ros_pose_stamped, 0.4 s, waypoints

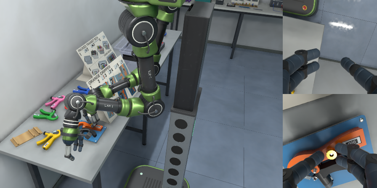R 406 90 52, -2 -1 -100, -96 29 2, 17, tips 0 -18 145, 12 16 146, -12 16 147. L 276 451 223, 0 -2 -100, -11 99 -2, 33, tips 0 26 146, 12 -24 146, -12 -24 146. Base. Camera -203 1043 1035, 25 -78 -57, -95 -32 3
right_pose: {position: {x: 0.4058, y: 0.0902, z: 0.0518}, orientation: {x: 0.597, y: -0.802, z: -0.005, w: 0.011}}
right_gripper: {position: 0.0170}
right_thumb: {thumb_x: 0.0000, thumb_y: -0.0176, thumb_z: 0.1453}
right_index: {index_x: 0.0115, index_y: 0.0165, index_z: 0.1465}
right_middle: {middle_x: -0.0115, middle_y: 0.0164, middle_z: 0.1467}
left_pose: {position: {x: 0.2760, y: 0.4505, z: 0.2229}, orientation: {x: 0.054, y: -0.999, z: 0.008, w: 0.001}}
left_gripper: {position: 0.0329}
left_thumb: {thumb_x: 0.0000, thumb_y: 0.0261, thumb_z: 0.1459}
left_index: {index_x: 0.0115, index_y: -0.0239, index_z: 0.1463}
left_middle: {middle_x: -0.0115, middle_y: -0.0239, middle_z: 0.1461}
base: {forward: 0.0000, left: 0.0000, turn_left: 0.000}

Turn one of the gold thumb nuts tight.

right_pose: {position: {x: 0.4054, y: 0.0909, z: 0.0508}, orientation: {x: 0.638, y: -0.770, z: -0.007, w: 0.009}}
right_gripper: {position: 0.0166}
right_thumb: {thumb_x: 0.0000, thumb_y: -0.0162, thumb_z: 0.1452}
right_index: {index_x: 0.0115, index_y: 0.0159, index_z: 0.1464}
right_middle: {middle_x: -0.0115, middle_y: 0.0165, middle_z: 0.1467}
left_pose: {position: {x: 0.2768, y: 0.4504, z: 0.2225}, orientation: {x: 0.050, y: -0.999, z: 0.008, w: 0.003}}
left_gripper: {position: 0.0324}
left_thumb: {thumb_x: 0.0000, thumb_y: 0.0263, thumb_z: 0.1452}
left_index: {index_x: 0.0115, index_y: -0.0240, index_z: 0.1463}
left_middle: {middle_x: -0.0115, middle_y: -0.0240, middle_z: 0.1460}
base: {forward: -0.0001, left: 0.0005, turn_left: 0.000}
